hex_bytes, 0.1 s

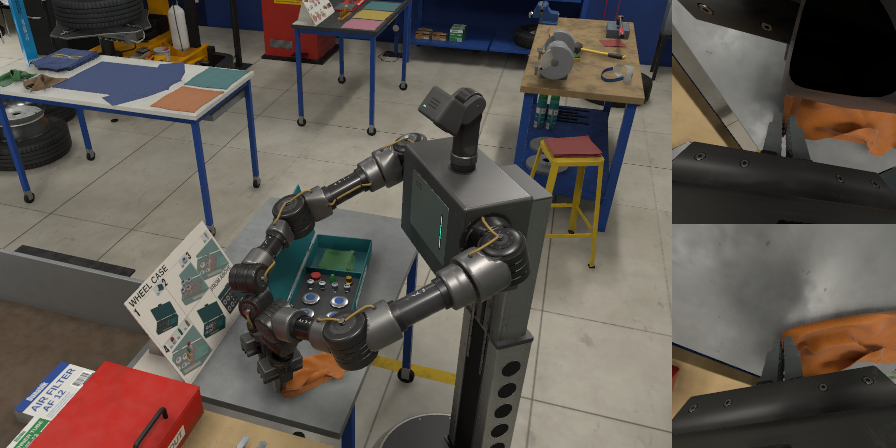R -210 1290 1263, 8 99 -15, 86 0 50, 4. L -172 1291 1197, -9 98 15, 87 0 50, 7. Base. Camera 2168, -1 54 84, 100 2 0

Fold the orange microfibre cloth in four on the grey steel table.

7F18307A0800800800FE980E82E7A2800800800EFC800800800
